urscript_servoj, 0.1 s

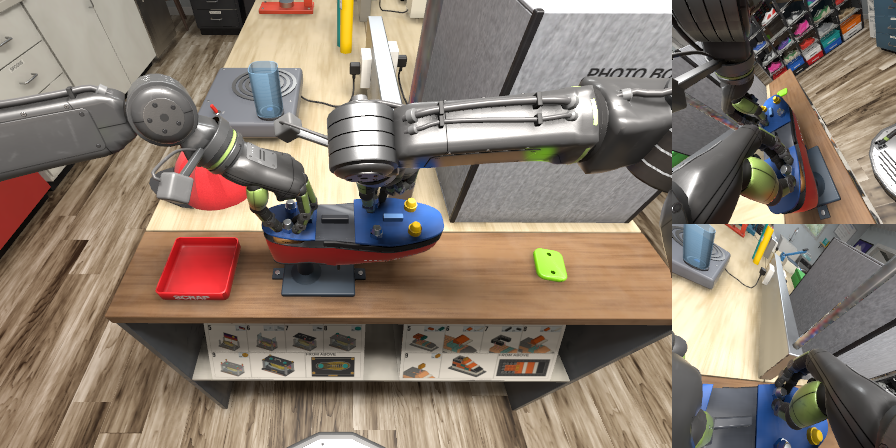R joints 98 21 -96 111 60 -101 114, 474 -62 1005, 4 -2 -100, 89 -45 4, 13, tips 15 33 124, 24 62 125, 6 60 125, -10 40 66, -21 39 59. L joints 96 47 -95 110 109 -51 -24, 423 75 1006, -1 -4 -100, -15 99 -4, 13, tips 15 -33 124, 24 -60 125, 6 -61 125, -10 -40 65, -21 -39 59. Torso joints 427. Base. Head 0 50. Camera 101 1 1391, 64 0 -77, 0 -100 0
servoj([1.7131, 0.3747, -1.6836, 1.9450, 1.0498, -1.7669, 1.9929]) # right
rq_move(220) # right
set_thumb([0.015, 0.033, 0.124]) # right
set_index([0.024, 0.062, 0.125]) # right
set_middle([0.006, 0.060, 0.125]) # right
set_ring([-0.010, 0.040, 0.066]) # right
set_little([-0.021, 0.039, 0.059]) # right
servoj([1.6796, 0.8225, -1.6639, 1.9244, 1.9061, -0.8983, -0.4197]) # left
rq_move(221) # left
set_thumb([0.015, -0.033, 0.124]) # left
set_index([0.024, -0.060, 0.125]) # left
set_middle([0.006, -0.061, 0.125]) # left
set_ring([-0.010, -0.040, 0.065]) # left
set_little([-0.021, -0.039, 0.059]) # left
set_torso([0.427])
set_base([0.000, 0.000, 0.0000])
set_head([-0.0009, 0.8724])

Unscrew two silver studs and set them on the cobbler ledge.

servoj([1.7154, 0.4258, -1.6856, 1.9892, 1.0147, -1.6818, 1.8744]) # right
rq_move(255) # right
set_thumb([0.016, 0.049, 0.119]) # right
set_index([0.023, 0.053, 0.123]) # right
set_middle([0.005, 0.052, 0.122]) # right
set_ring([-0.010, 0.040, 0.063]) # right
set_little([-0.021, 0.039, 0.056]) # right
servoj([1.7149, 0.8441, -1.7038, 1.9896, 1.7824, -0.8392, -0.1944]) # left
rq_move(255) # left
set_thumb([0.017, -0.044, 0.121]) # left
set_index([0.023, -0.054, 0.124]) # left
set_middle([0.006, -0.055, 0.123]) # left
set_ring([-0.010, -0.040, 0.063]) # left
set_little([-0.021, -0.039, 0.056]) # left
set_base([0.000, 0.000, -0.0002])
